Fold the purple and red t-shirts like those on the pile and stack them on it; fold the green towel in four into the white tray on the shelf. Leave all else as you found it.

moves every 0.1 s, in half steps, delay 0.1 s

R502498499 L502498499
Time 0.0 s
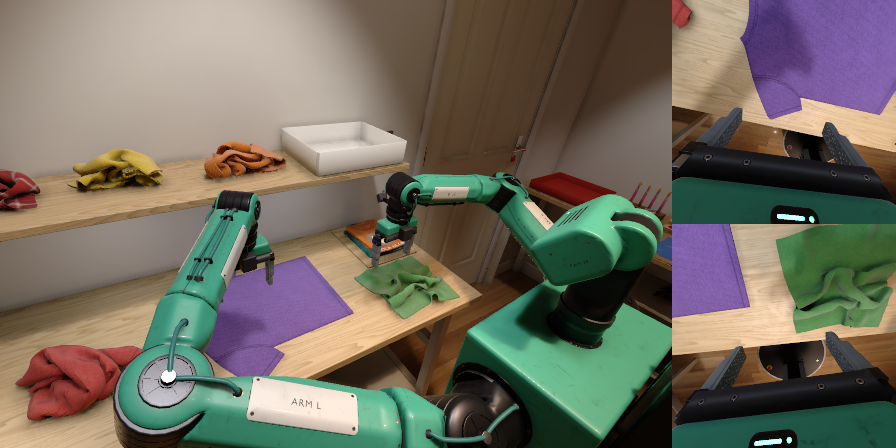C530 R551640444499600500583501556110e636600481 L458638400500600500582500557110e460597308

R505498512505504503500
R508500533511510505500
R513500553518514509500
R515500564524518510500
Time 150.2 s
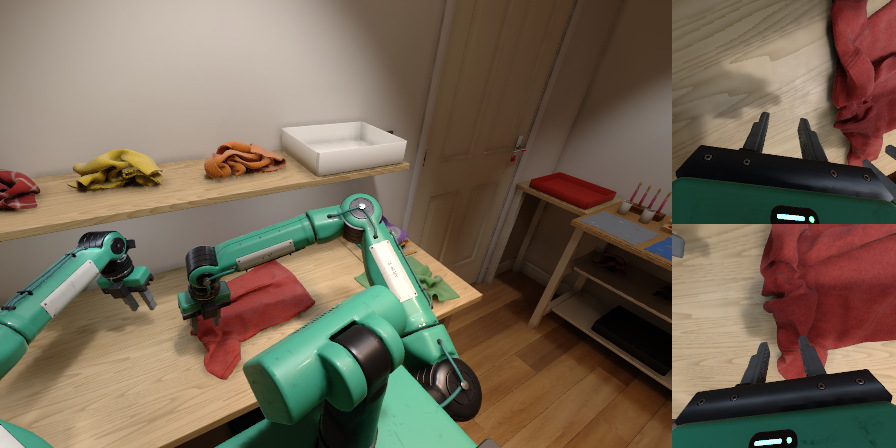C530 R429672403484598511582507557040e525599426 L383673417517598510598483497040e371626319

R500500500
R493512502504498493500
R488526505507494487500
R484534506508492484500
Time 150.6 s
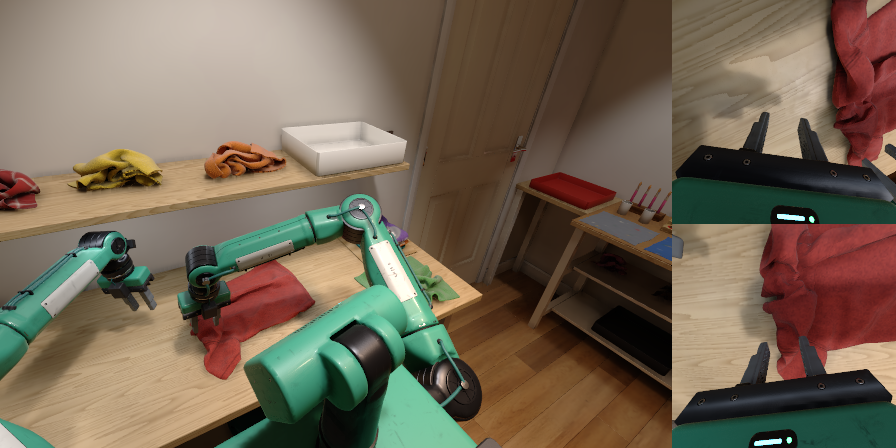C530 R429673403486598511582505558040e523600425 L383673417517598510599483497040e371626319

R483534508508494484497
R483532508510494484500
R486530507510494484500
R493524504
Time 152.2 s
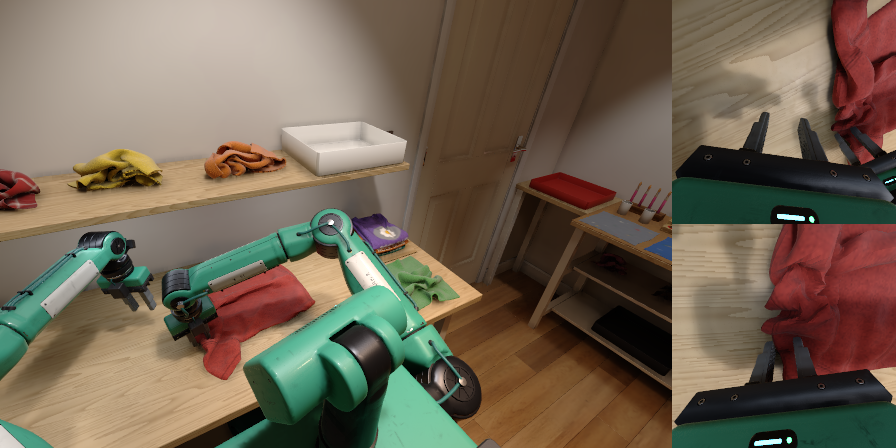C530 R423688405502598519577487563026e508608421 L383673416517598510598483497040e371626319

R511504507502500500490
R511504507502500499494
R511504507
R511504507500500498494
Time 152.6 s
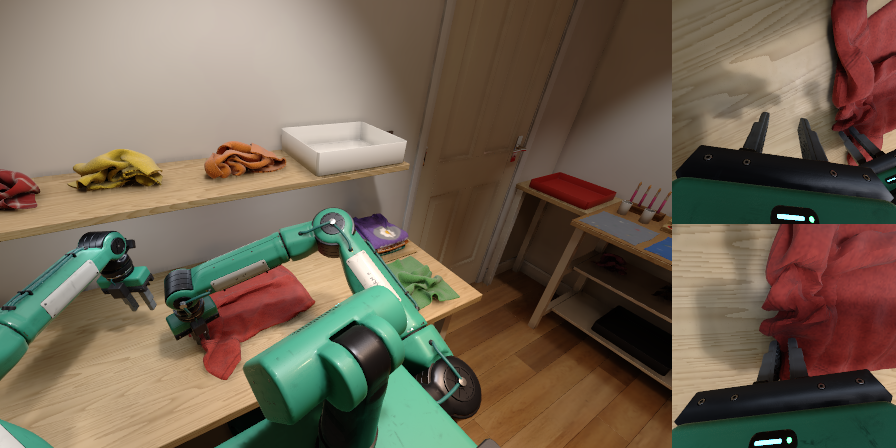C530 R424688406501598519577487563011e509608421 L383673417517598510598483497040e371626319

R511504507500500498495
R509504506
hold
hold
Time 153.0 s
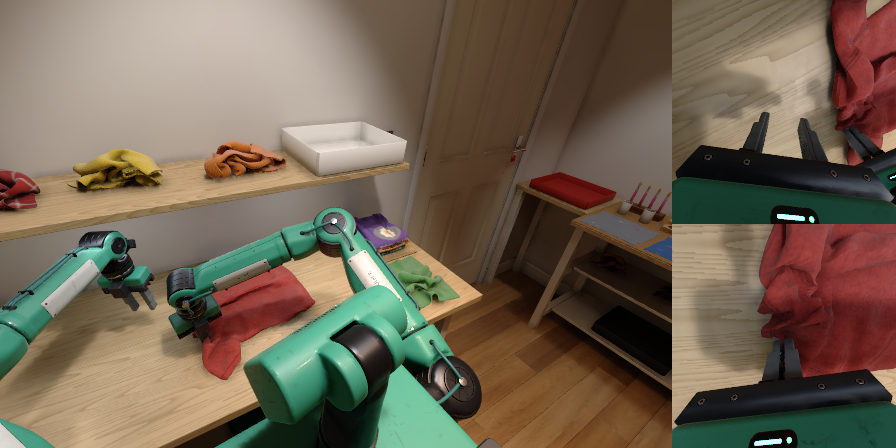C530 R425688407502598520577486563004e510607422 L383673417517598510598483497040e371626319

hold
R503490497499500506500
R503474488498498510500e518484503
R501458480496498516500
R497452472496498517500
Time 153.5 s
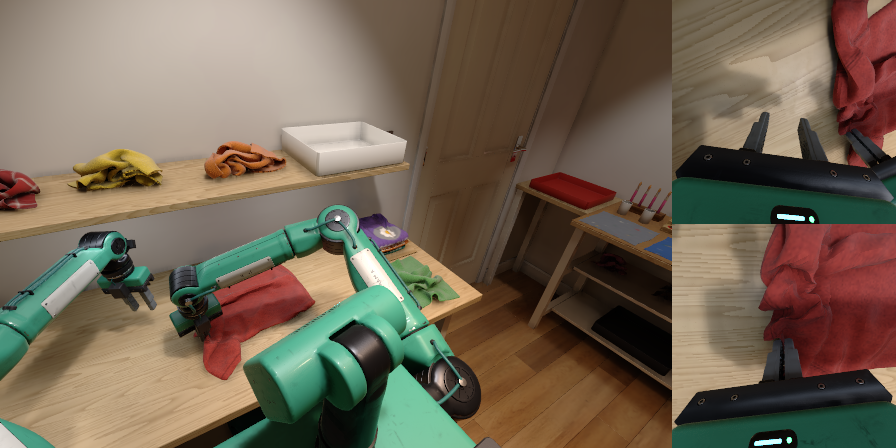C530 R425685406497598518577490564003e512606422 L383674417517598510598483497040e371627319

R493460463495496519500
R491472454493494521500
R487480447493494519500
R485486447494494517500
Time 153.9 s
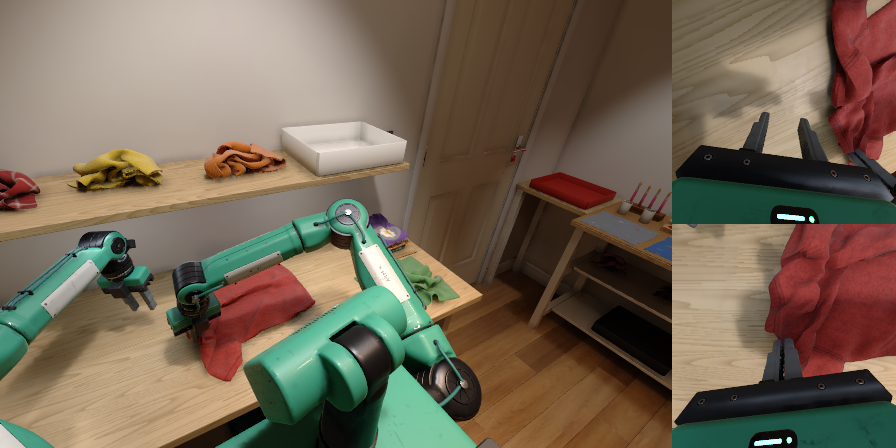C530 R423678398483598514575504566003e517602423 L383673417517598510598483497040e371627319

R483490444495494513500
R485492447495494513500
R482492448495494513500e486498490
R482494448495496511500
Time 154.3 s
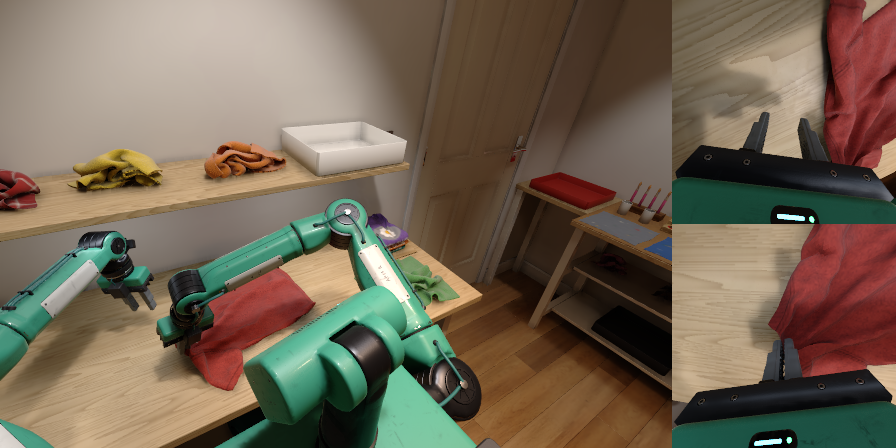C530 R420676387473596510571513569003e516601422 L383673417517598510598483497040e371627319

R483496452496496509500
R487498462496496507500
R493498478
hold
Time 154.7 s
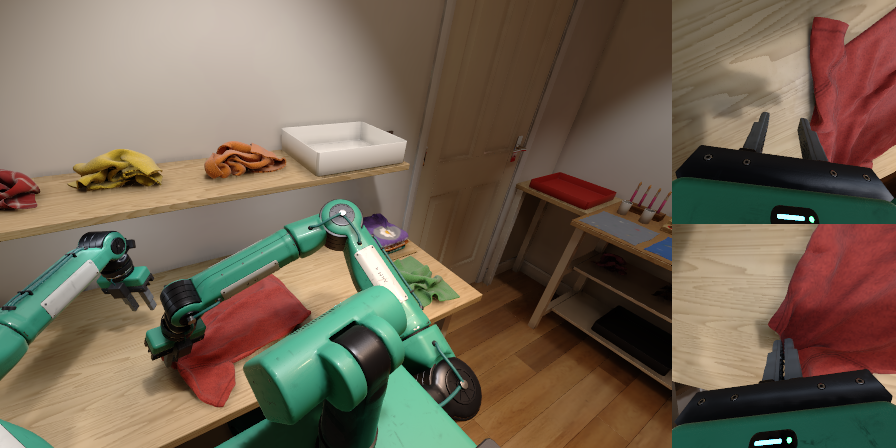C530 R416675378467594506569519570003e513601419 L383673417517598510598483497040e371626319

R502496499500500502500
hold
hold
hold
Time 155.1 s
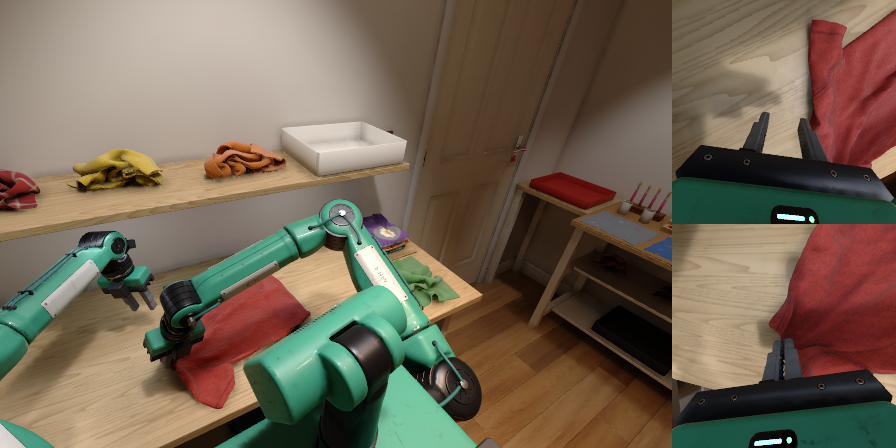C530 R416675377467594506568520570003e512601419 L383673417517598510598483497040e371626319

hold
hold
R504498501
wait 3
R497516495495498505500 L493498494501500496500
R490534489491496512500 L486498488500498492500
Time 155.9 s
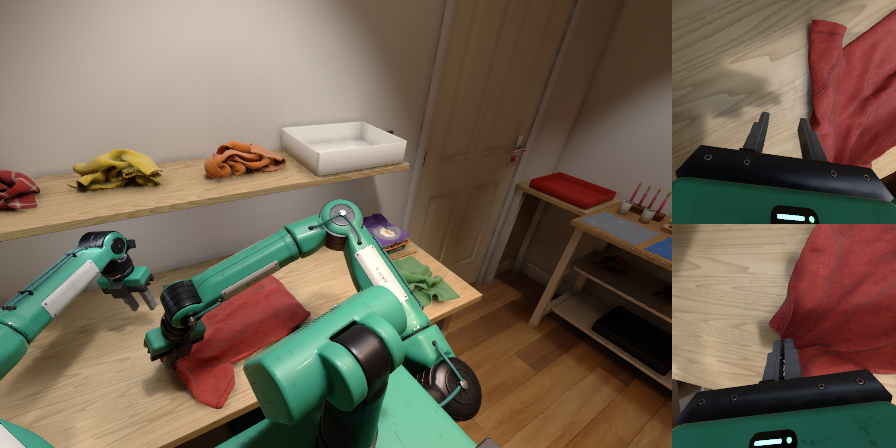C530 R416675377467594506568520570003e513601420 L383673417517598510598483497040e371626319

R490542491488496514500 L481498487501496490500
R494538492488494514523 L483498487501496490500
R499524496492496508500 L483498485500496492500
R502510499497498503510 L483498485500496492500
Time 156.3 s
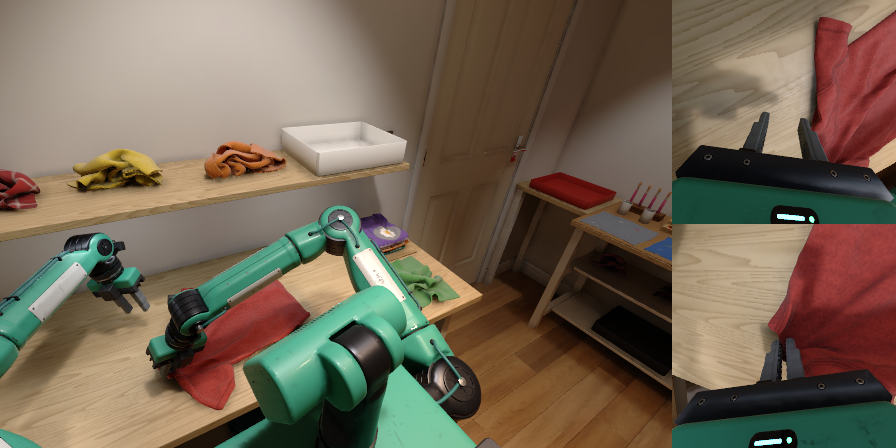C530 R414683376459591498564531570018e513608424 L379673414524597511597476499040e370629316

R502498499 L483496485501496490500
R504492501 L483496485501496490500
R505478503 L483498487500496492500
R504466507500502500500 L485498486500496492500
